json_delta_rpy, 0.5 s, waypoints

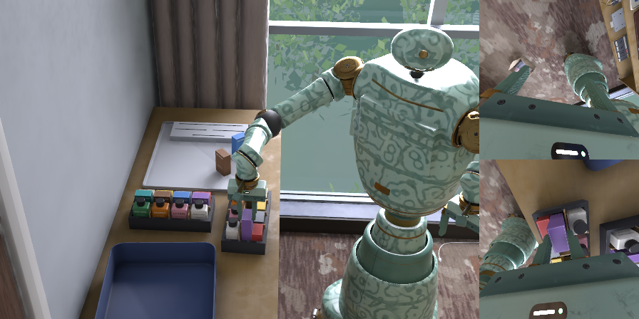R 567 -186 123, 0 0 -100, 68 -73 0, 30. L 284 357 217, 0 0 -100, 0 -100 0, 110. Base. Camera 1547 914 1352, -54 -62 -57, -76 65 0

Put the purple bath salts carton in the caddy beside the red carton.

{"right": {"position": {"x": 1.6, "y": -0.1, "z": -34.2}, "rotation": {"roll": 0.0, "pitch": -0.1, "yaw": 0.0}, "grip": 0.25}}
